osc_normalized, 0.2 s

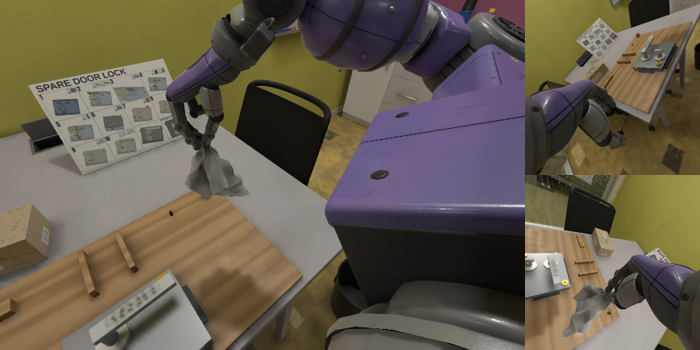R 397 -292 1054, 0 0 -100, 91 42 0, 0, tips 16 44 122, 23 56 125, 5 52 123, -10 43 56. L 388 388 964, 0 0 -100, -64 76 0, 59, tips 15 -10 125, 24 -84 125, 7 -84 125, -10 -40 66. Base. Head -58 42. Camera 146 -71 1266, 39 -63 -67, -85 -53 0

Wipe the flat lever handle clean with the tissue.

[0.000, 0.000, 0.000, 0.000, 0.000, 0.000, 0.99, 0.000, 0.000, 0.000, 0.000, 0.000, 0.000, 0.000, 0.000, 0.000, 0.000, 0.000, 0.000, 0.000, 0.000, 0.000, 0.000, 0.000, 0.000, -0.23, 0.000, 0.000, 0.000, 0.000, 0.000, 0.000, 0.000, 0.000, 0.000, 0.000, 0.000, 0.000, -0.087, -0.071, -0.111, 0.000, 0.000]
